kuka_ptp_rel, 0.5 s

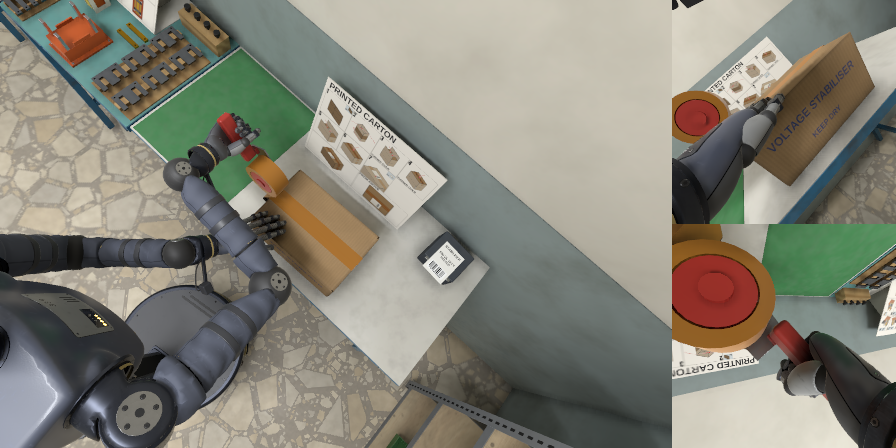R joints 63 8 -72 93 -9 -85 -63, 658 2 1163, 87 -44 22, 44 52 -73, 0, tips 22 60 108, 22 40 77, 6 34 75, -9 28 71, -19 32 81. L joints 14 4 -55 109 -15 -58 31, 453 -122 940, 36 -22 -91, -78 47 -42, 30, tips 55 -104 74, 26 -144 97, 4 -153 102, -18 -145 97, -40 -123 85. Torso joints 786. Base. Camera 314 -335 1969, 30 6 -95, 56 -82 13

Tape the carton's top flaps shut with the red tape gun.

R: PTP_REL {A1 1.35, A2 -4.35, A3 1.71, A4 -3.36, A5 0.31, A6 -0.04, A7 1.13}
L: PTP_REL {A1 -0.03, A2 0.14, A3 0.06, A4 0.13, A5 0.10, A6 0.05, A7 0.00}
L: GRIP(14.5)
L: SET_index({index_x 0.9, index_y -0.4, index_z -0.7})
L: SET_middle({middle_x -0.7, middle_y -0.3, middle_z -1.2})
L: SET_ring({ring_x 1.1, ring_y -0.3, ring_z -0.5})
SET_base({forward 0.0, left 0.0, turn_left -0.05})
